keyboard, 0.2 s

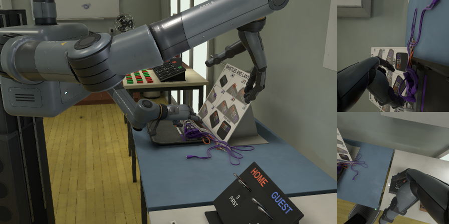R 146 172 824, -57 75 35, 79 61 0, 96, tips 17 -13 122, 29 106 123, 6 107 125, -18 107 121. L 89 481 1394, 48 56 68, -87 38 30, 51, tips 17 0 123, 28 -92 125, 6 -44 75, -13 -40 67. Base. Camera 558, 0 30 95, 100 1 0

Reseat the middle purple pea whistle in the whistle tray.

L> x1
